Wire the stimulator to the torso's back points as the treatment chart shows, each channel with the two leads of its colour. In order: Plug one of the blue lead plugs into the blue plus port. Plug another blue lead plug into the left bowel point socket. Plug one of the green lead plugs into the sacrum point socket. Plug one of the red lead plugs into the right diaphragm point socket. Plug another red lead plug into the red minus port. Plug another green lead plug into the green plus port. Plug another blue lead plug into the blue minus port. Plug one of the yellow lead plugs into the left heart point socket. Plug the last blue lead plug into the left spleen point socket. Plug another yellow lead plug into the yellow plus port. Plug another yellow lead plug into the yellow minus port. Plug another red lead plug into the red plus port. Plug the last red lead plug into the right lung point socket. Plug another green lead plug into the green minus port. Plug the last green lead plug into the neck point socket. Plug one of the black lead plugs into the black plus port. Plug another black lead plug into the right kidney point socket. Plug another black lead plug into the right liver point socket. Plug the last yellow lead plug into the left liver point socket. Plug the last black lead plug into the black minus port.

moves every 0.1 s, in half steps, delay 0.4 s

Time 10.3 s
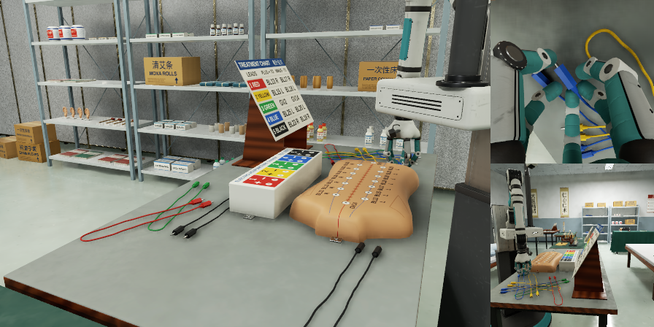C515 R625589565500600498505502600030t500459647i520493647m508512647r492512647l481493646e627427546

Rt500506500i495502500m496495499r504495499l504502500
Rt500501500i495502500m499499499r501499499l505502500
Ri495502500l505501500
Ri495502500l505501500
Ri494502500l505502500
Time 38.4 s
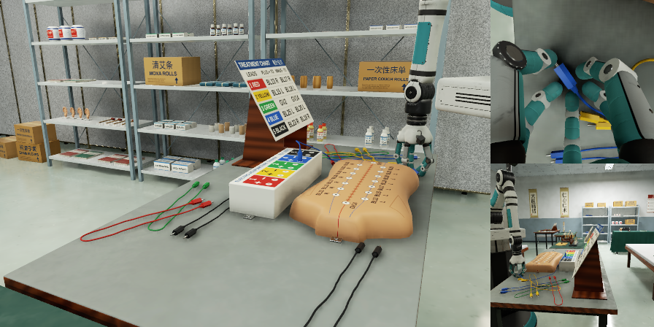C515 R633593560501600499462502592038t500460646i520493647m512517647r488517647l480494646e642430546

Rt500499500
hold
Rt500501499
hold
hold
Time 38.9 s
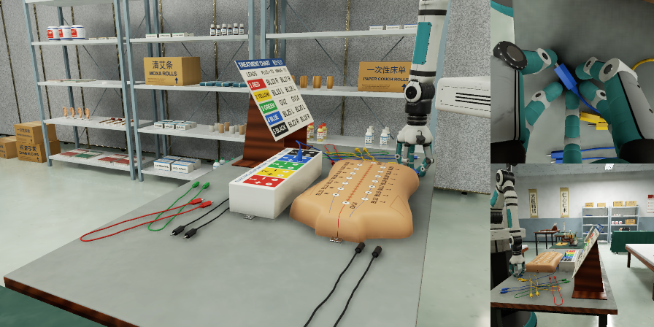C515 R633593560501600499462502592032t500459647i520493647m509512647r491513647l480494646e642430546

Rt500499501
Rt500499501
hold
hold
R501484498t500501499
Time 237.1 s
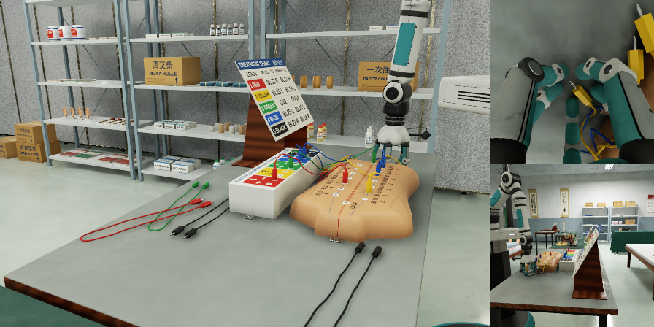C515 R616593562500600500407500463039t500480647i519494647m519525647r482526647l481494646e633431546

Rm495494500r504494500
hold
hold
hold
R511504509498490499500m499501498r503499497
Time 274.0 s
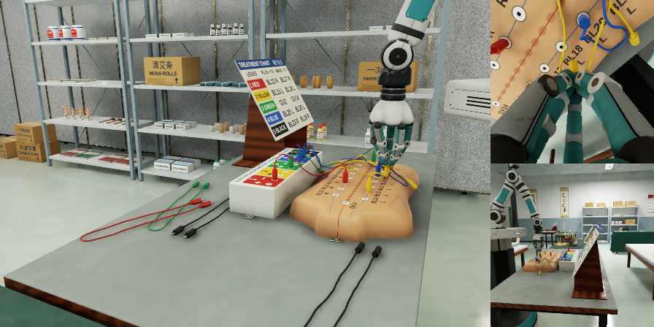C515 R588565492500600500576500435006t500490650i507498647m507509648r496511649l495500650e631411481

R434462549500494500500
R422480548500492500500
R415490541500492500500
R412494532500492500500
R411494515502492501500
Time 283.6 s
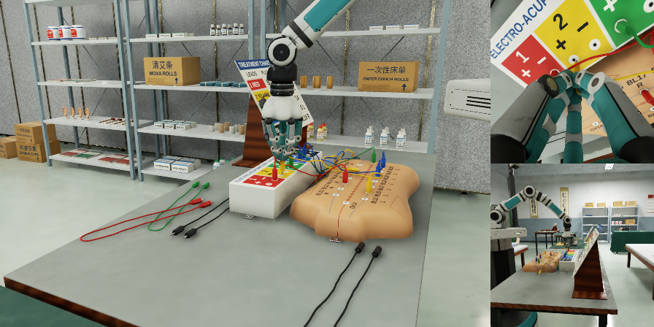C515 R520562494500600500588500452006t500490650i507498646m507509648r496511649l495500649e600437482

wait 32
R506508499
R504510498
hold
R507512498
R507516498
R507518498
R507518498
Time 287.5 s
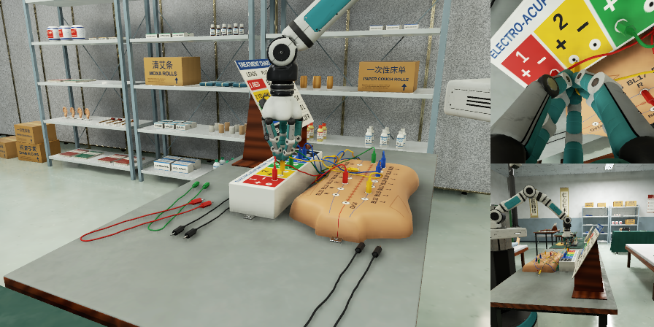C515 R520562494500600500588500452006t500491650i506499646m507509648r496511649l495500650e600437482

R507522501
R506524502
R507524501
R510522498
R513522497
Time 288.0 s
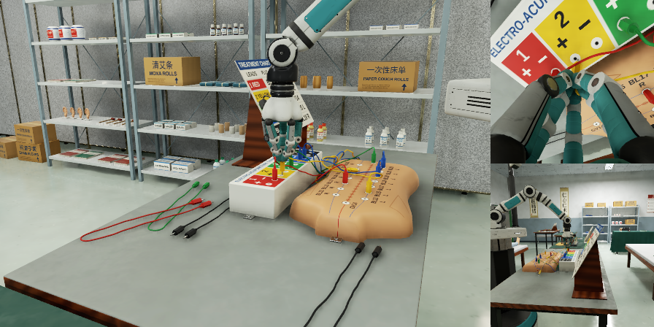C515 R520562493499600500588501452005t500491650i506499646m506509647r495511649l495500650e600437482

R511522499
R509526502
R506532505
R508534506m495490495r507489493l514502493
R509536508t500513493i490502495m494490495r509488492l517503492
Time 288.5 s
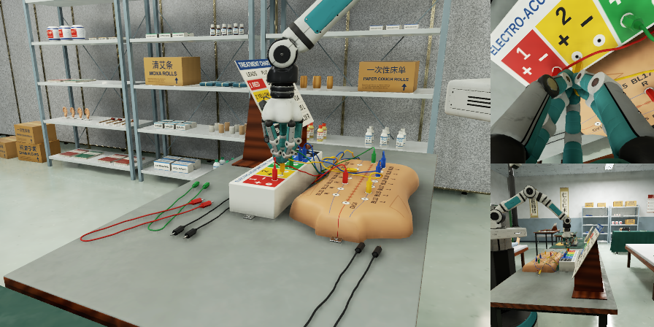C515 R520563492499600500588501452004t500491650i506499646m505509647r495509648l494501650e600437481

R510536510t500514492i489502494m495489494r511488491l519504491
Rt500515491i488503493m495488493r512487490l520504489
Rt500516491i487503492m494487492r513486489l522505488
Rt500516491i486503492m494485491r514484488l523505488
Rt500517490i485503491m493484490r515483487l524506487
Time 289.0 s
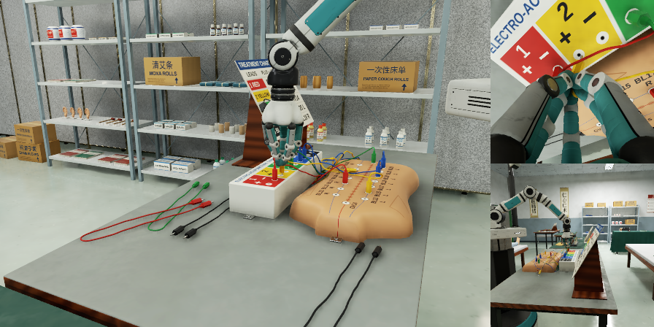C515 R520564491499600500588501452004t500492649i506499646m502509646r491508649l491499651e599438481

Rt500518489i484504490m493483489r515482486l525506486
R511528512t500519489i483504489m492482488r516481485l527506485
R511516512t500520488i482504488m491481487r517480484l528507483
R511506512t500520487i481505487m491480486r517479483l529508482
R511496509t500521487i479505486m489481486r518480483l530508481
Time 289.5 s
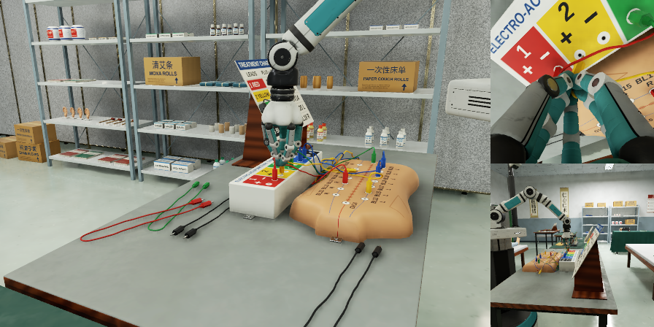C515 R519564491499600500588501452004t500492649i506500645m502509646r491509648l491499651e599439481

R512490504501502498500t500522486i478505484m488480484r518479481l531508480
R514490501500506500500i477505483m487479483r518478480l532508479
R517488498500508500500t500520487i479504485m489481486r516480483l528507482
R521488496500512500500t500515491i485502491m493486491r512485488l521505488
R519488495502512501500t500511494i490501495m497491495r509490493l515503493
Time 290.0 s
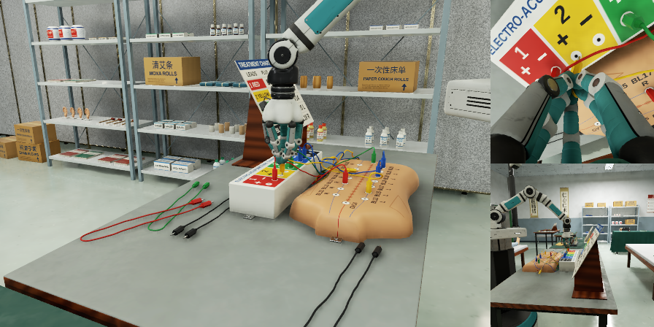C515 R521563493500600500588500452001t500493649i507501646m503508646r493507648l493500650e601437481

R517490495500508500500i491501496m497492496r508490494l513503494
R510492498500504500500t500511494i491501495r508489493
Rl514503493
Rm496490495
hold
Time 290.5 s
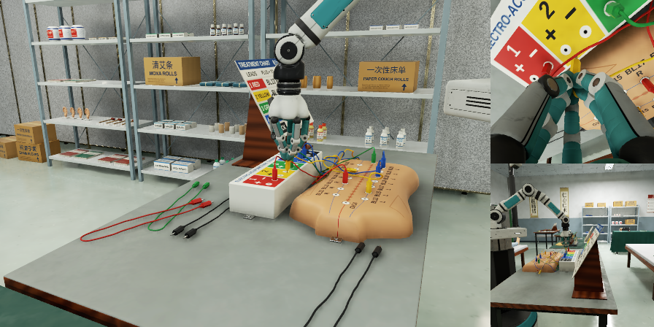C515 R525560492500600500583500444004t500492649i508499647m503509647r493509649l492499651e604433481

hold
hold
hold
hold
hold
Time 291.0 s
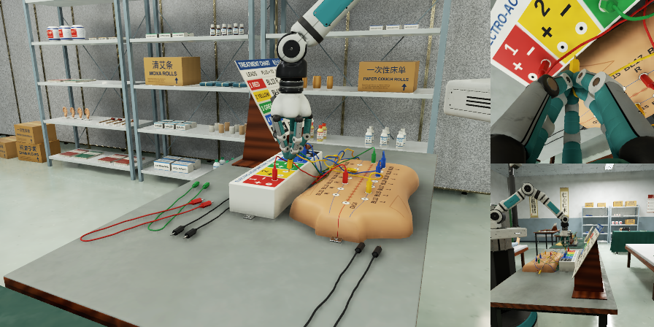C515 R525560492500600500583500444004t500491649i508499647m503509647r492509649l492498651e604432481

hold
hold
hold
hold
hold
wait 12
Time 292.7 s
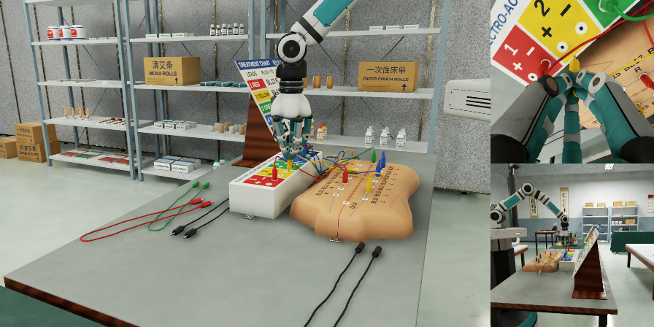C515 R525560492500600500583500444004t500491649i508499647m503509647r492509649l492498651e604432481

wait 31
R497498500
R490498500
R488500498
R487502500
R487504500
R488504498
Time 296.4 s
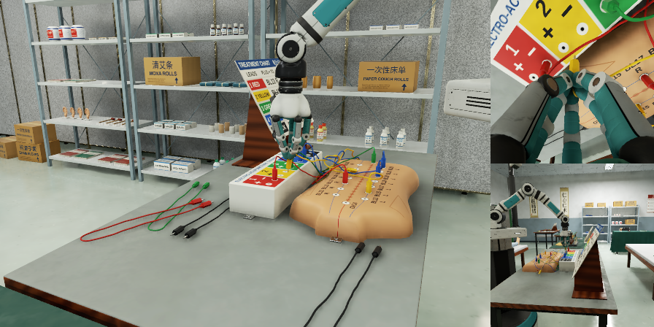C515 R524560492500600500583500444004t500491649i508499647m503509647r492509649l492498651e603433481

R493500499
hold
R503498500
hold
hold
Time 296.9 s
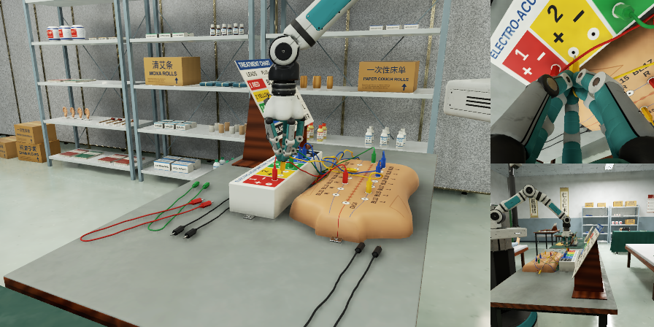C515 R520561492500600500583500444004t500491649i508499647m503509647r492509649l492498651e601436481

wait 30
R500498503
R499498504
R500500503
R501500498
R503502497
R504506495
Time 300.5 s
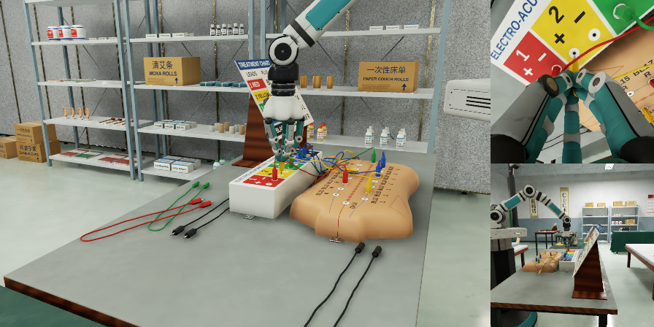C515 R520561492500600500583500444004t500491649i508499647m503509647r492509649l492498651e601436481

R504508498
R503506503
R501504508
R500504510
R501502511
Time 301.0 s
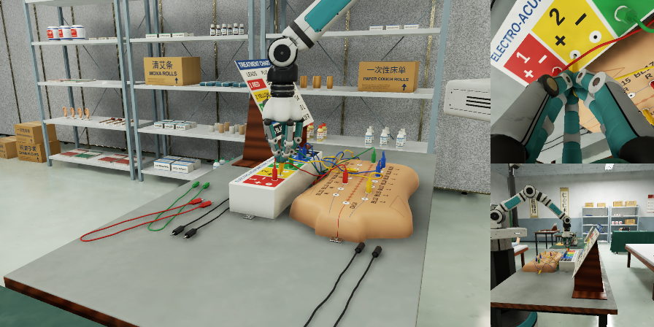C515 R520563492500600500583500444004t500491649i508499647m503509647r492509649l492498651e600437481

R503502513
R503502513
R503504513m497491495
R502508510
R502512504
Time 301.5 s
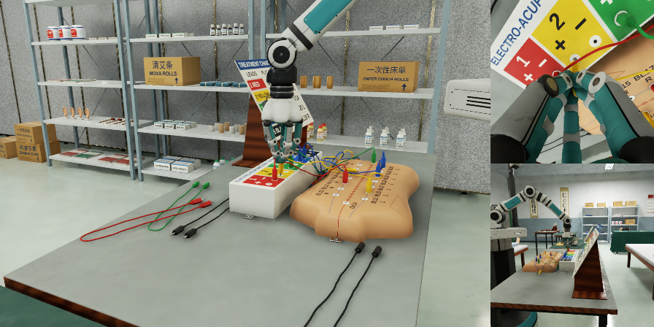C515 R520563494500600500583500444003t500492649i508499647m503509647r492508649l492499651e600438482

R503514500
R504516498t500512494
R504518501
R504518501
Ri491502495
